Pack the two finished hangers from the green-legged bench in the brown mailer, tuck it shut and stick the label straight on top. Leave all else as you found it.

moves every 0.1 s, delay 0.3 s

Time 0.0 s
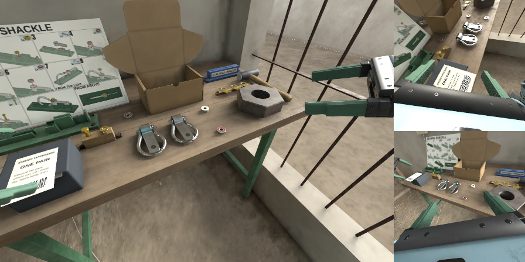C542 R552541320422538550550490586110e634569247 L423557293544558568563534430110e356569208 E496542

hold
R500497500 L500497500
R500489499e501488498 L500489499e500491500
R500481499e502478496 L500481499e501483499
R500476499501500500500e501474497 L500477500501500500500e500477499
R500477500e500477500 L500477500e499475500
R500479501e499480501 L500479500e499477500
R500485501e499482498 L500485501499500500500e500482499
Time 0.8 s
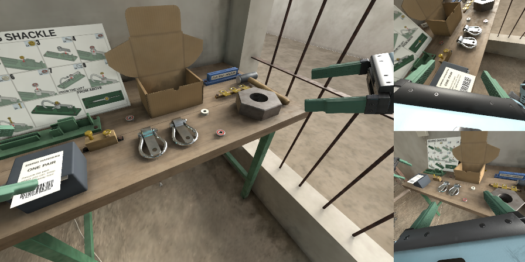C542 R552540321422538550550490586110e634568248 L423556294544558569563534431110e356569209 E496542

R500494501499500500500e500488496 Le501491499
hold
hold
hold
hold
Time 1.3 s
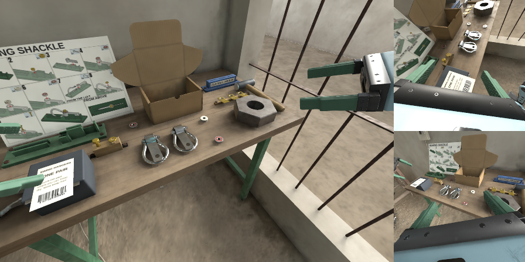C542 R552542324422538550550491586110e634568250 L423558297544558568563534430110e356569211 E496542

R497501498502497497476 L502500500501503503476
R494503497504494494500 L504500501501507506500
R490504495506490490500 L506500501501511509500
R488505494507487487500 L507501501501513511500
R489505494507488488500 L507501501502513511500
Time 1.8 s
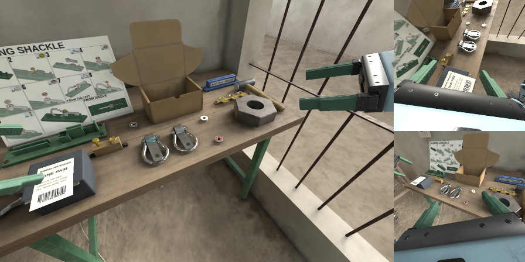C542 R551542323422540548547487587095e634568250 L423558297544559567560537429095e356568211 E496542

R490505495506489490500 L506501500502512510500e494441489
R491504495505490490500 L504501499501510508500e500421481
R492503495505491491500 L504501500501509508500e507426488
R490505495506489489500 L506499501502512511500
R486508493509484484500 L509501502502518515500
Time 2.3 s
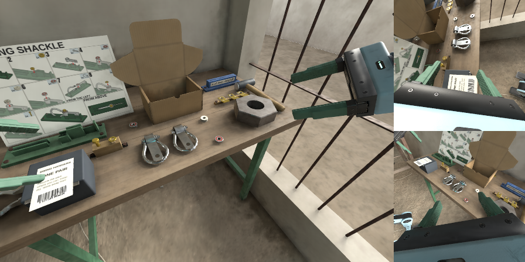C542 R545545320422551536523469592086e629567258 L427558297546566559534548419086e353546210 E496542

R483509491511480480500 L510502502502522518500
R482509491511479479500 L510502502503523519500
R483509491511479479500 L510501502503523519500
R483509491512479479500 L510501502503523520500
R484509492512479480500 L510501502503522520500
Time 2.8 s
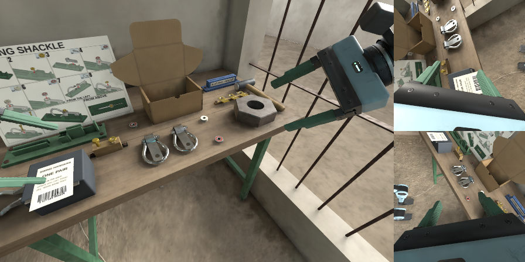C542 R538548316430568524485454587086e623564268 L431559298543577547494555417086e358515211 E496542

R484508492511479480500 L509501502503522519500
R484508493511480480500e484474516 L509500503503522519500
R483508493512479479500e487466513 L509500503502523519500
R485507493512479479500e486463511 L509500503502522519500
R484507493511479480500e485461509 L508500503503522519500
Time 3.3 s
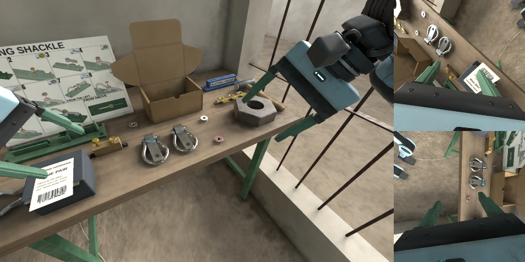C542 R529553312453587516435454560086e610557281 L437559299530588536442547434086e367500223 E496542

R484507494511480481500e482465508 L508500503503522519500e519487517
R485506494511480480500e478466508 L509499504503522519500e515495520
R486505495510482482500e478468506 L508500504503519517500e511499519
R488504496509484485500e481472503 L506500503502516514500e508500516
R491503497507488489500e485479502 L505499502501512510500e505502513
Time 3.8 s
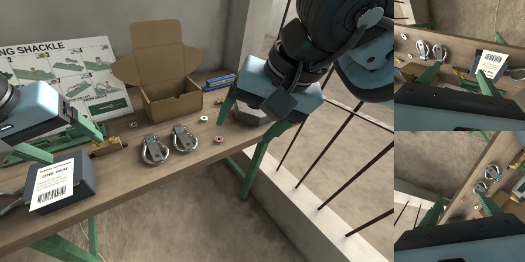C542 R520557309482595524404477519086e602537287 L442559301510594532407520469086e379489233 E496542

R494502498504492492500e489486501 L503499502501508507500e502503510
R496501499502496496500e494491500 L502500501501505504500
hold
L500500500
R500500500500500500500
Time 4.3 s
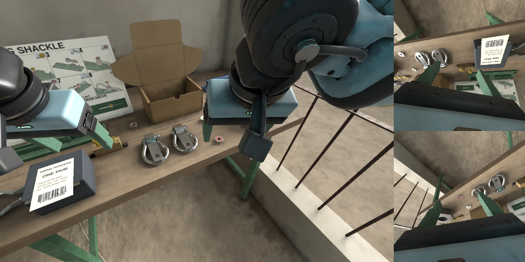C542 R515559307497594533400500494086e592524289 L445559302498594534400500493086e383490242 E496542

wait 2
L498500500500499500500
L495498500500498500500
L492497500501497500500
L488496501501496500500
L485495501501495500500e494499489
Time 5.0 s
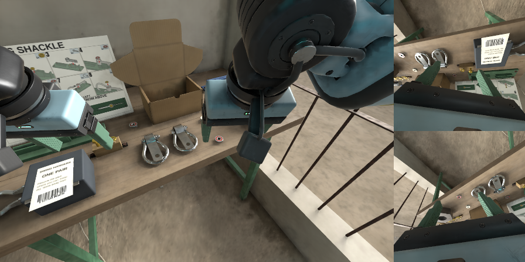C542 R515559307498594534400500493086e592523289 L444559302498594534400500493086e383490242 E496542

L482494500502494499500e493499486
L479493499502493499500e491501484
L476493498502492499500e490502482
L474492497502491499500e489503480
L472492496502490499500e488504479
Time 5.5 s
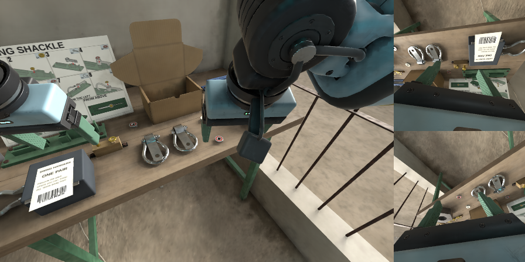C542 R515559307498594534400500493086e592523289 L437557303496593536401501485086e380490237 E496542

L471493495502489498500e487506478
L470494494502489497500e486508476
L470495492502489496500e486511475
L471496491502489495500e486513475
L472498489501489495500e485516476
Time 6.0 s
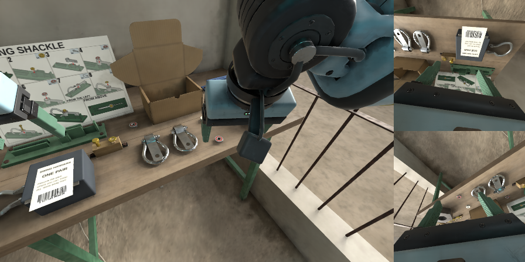C542 R515559307498594534400500493086e592523289 L423552301492592538405505468086e373493225 E496542

L473500488501489494500e485519477
L475502488501489493500e485522477
L478505488501490492500e487524479
L482508489500491492500e487526482
L487509490500492491500e488529487
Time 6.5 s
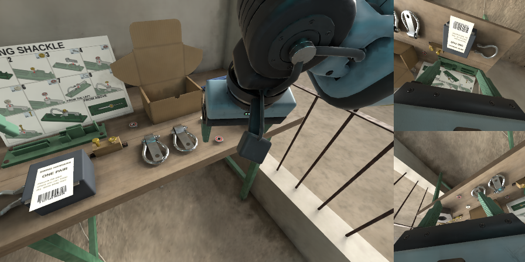C542 R515559307498594534400500493086e592523289 L407551296493592540415516449086e365501212 E496542

L491511491499493491500e488531490
L496513492499495490500e490531493
L501514494499496490500e491532497
L506515496498498490500e491535502
L510515498498500490500e493536507
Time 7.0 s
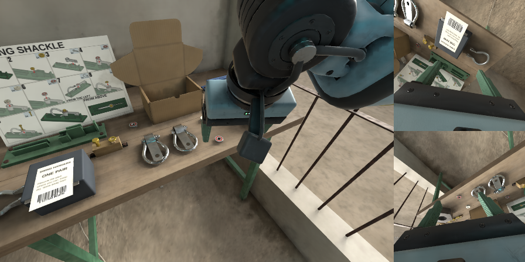C542 R515559307498594534400500493086e592523289 L398555290503592540428529437086e357517203 E496542

L514513501498501491500e495531511
L519512502498503492500e496529516
L522510503498505494500e498530519
L523508505499506495500e499527525
L525507507499507496500e501521526
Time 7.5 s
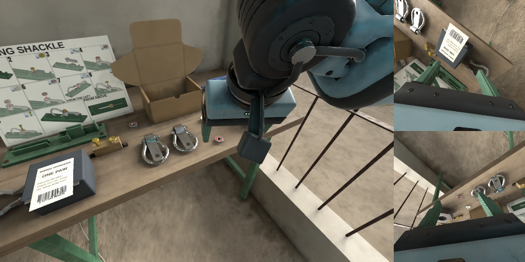C542 R515559307498594534400500493086e592523289 L402563288519591537437540434086e353536205 E496542

L526504508500508498500e503515528
L526502508500510500500e505511531
L525501508501510501500e506509530
L525499509502510502500e507505530
L524498508502511503500e508499529
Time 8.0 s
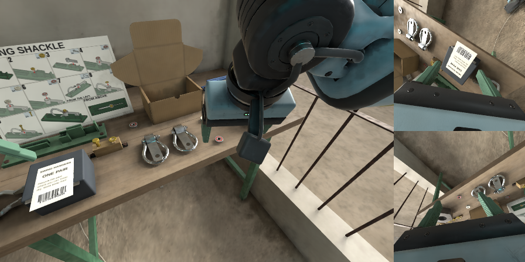C542 R515559307498594534400500493086e592523289 L414567291531589532433545441086e353549218 E496542

L523497508502511505500e507495527
L521497507502510506500e509491527
L520496507502510507500e510490527
L519496506503510507500e511489525
L517496506503509508500e511486523
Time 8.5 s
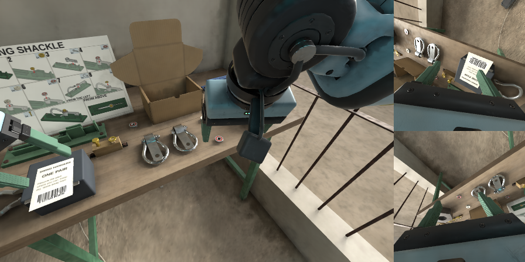C542 R515559307498594534400500493086e592523289 L428566295532590528420542457086e357550235 E496542

L515496505503508509500e511484521
L514495504503508509500e511483519
L512495504502507509500e511481517
L509495504502506508500e510482514
Re499500500 L508495503503506508500e510482511
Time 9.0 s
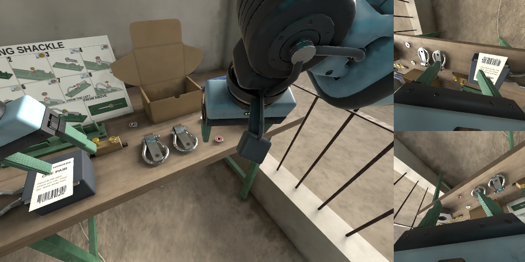C542 R515559307498594534400500493086e592523289 L438564299523593527408530474086e363543248 E496542

L507496503503505508500e511483511
L506495503503504508500e510482509
L504496503502503508500e509484508
L503497502502503507500e507488506
L502496502502503506500e506488504
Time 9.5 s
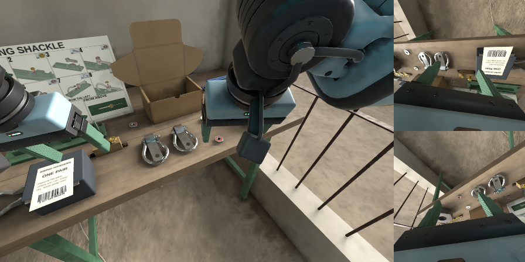C542 R515559307498594534400500493086e592523289 L443562301511595530402516487086e369533256 E496542

L501497501501502505500e505490503
L501497501501501504500
L501498501501501503500e504493502
L501499501501501502500e502493500
hold
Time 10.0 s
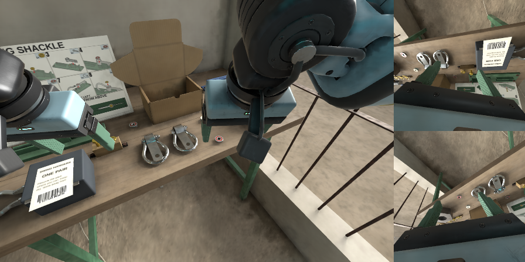C542 R515559307498594534400500493086e592523289 L444560302501594533400503492086e374525259 E496542

L500500500
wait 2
B501499501
B504496504
B509491509
B515486515
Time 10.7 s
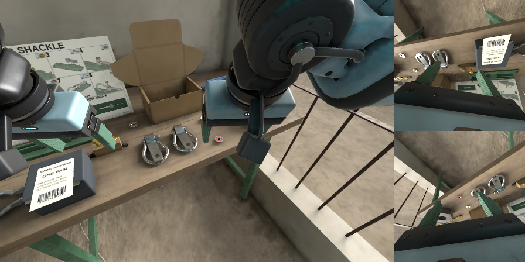C542 R515559307498594534400500493086e592523289 L445559302498594534400500493086e375523259 E496542

B520481519
B524477523
B528474527
B531472531
B533469533
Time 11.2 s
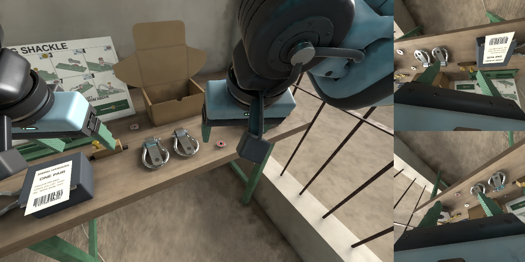C542 R515559307498594534400500494086e592523289 L445559302498594534400501493086e375524259 E496542

B536467535
B537466536
L500500501 B539465538
B539464538
B538465537
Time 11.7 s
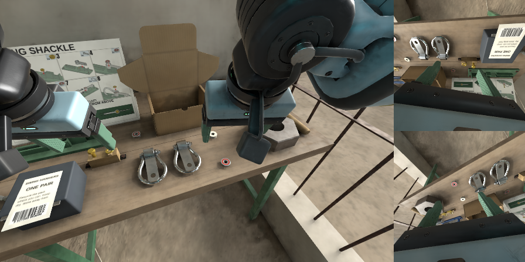C542 R515559307498594534400500493086e592523289 L445559302498594534400501493086e375524259 E496542

B536466536
B534468534
B532470532
B529474528
B526477525
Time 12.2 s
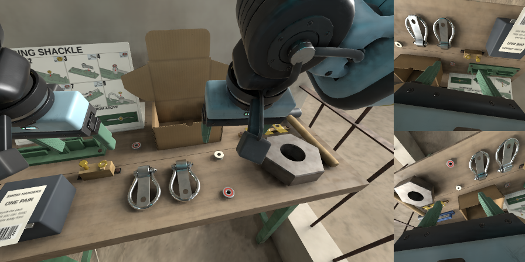C542 R515559307498594534400500493086e591523289 L445559302498594534400500493086e374523259 E496542

B521480521
B516484517
B512488512
B507493507
hold
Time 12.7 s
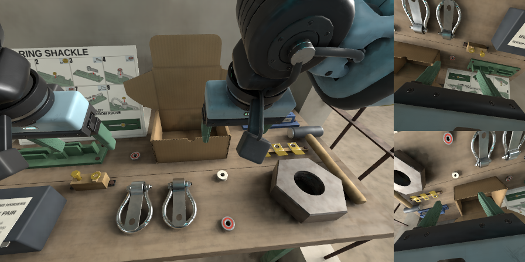C542 R515560307498594534400500493086e592523289 L445559302498594534400500493086e375523259 E496542

hold
hold
E512501
E535504
E559507
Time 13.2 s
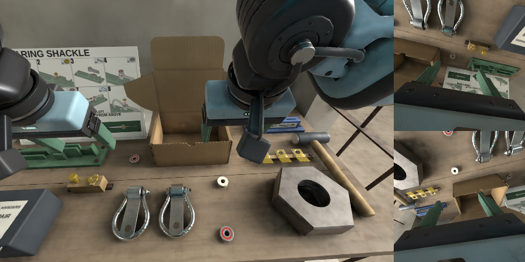C542 R515559307498594534400500493086e592523289 L445559302498594534400500493086e375523259 E496542

E568508
E555507
hold
hold
hold
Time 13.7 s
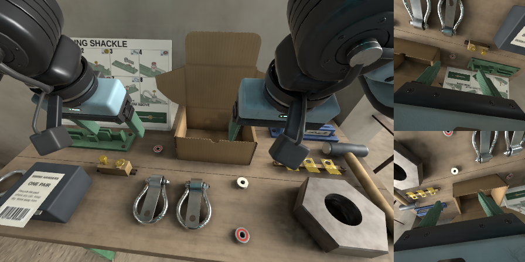C543 R527559303503594534400500509086e600522274 L457559310504594534400500509086e381523279 E505543

hold
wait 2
L501501499
L504504494
L508509489
L514514482499501500500
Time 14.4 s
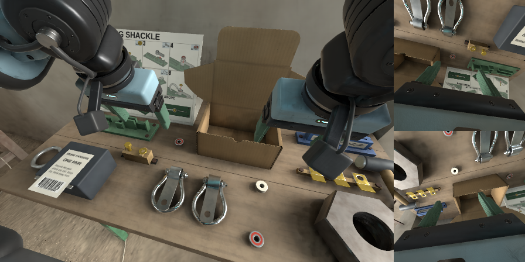C544 R539559298508594533403500524086e606522258 L471559315509594533403500524086e390523296 E514544

L518519476498501500500
L521524473498501501500
L520527475498501501500
L515530486e516508510
L508530498
